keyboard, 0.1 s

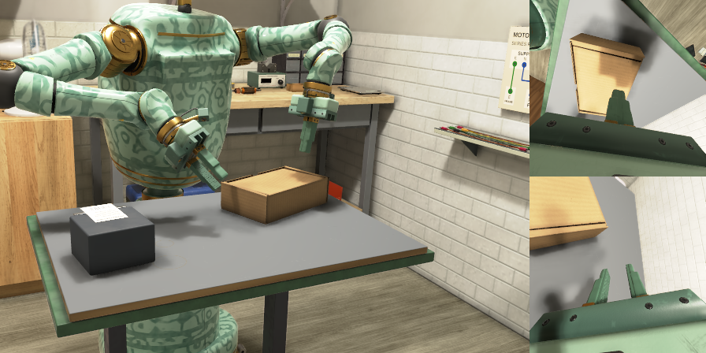R -85 330 1127, 71 62 -33, 39 -74 -54, 30. L 110 299 1316, -16 96 -23, 74 -4 -67, 0. Base. Camera 453, 1 27 96, 100 -4 0

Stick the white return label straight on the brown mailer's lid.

R> a18 f1 s15 k3 e2 l1 L> a5 r2 s6 l1
